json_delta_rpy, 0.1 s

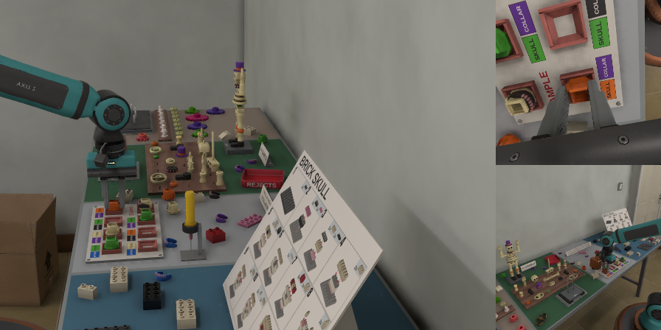R 392 141 29, 1 0 -100, -100 -9 -1, 24. Base. Camera 591 -1406 641, 7 94 -32, 100 -7 0

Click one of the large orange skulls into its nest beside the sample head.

{"arm": {"position": {"x": 0.3, "y": 0.4, "z": 2.8}, "grip": 0.00}}
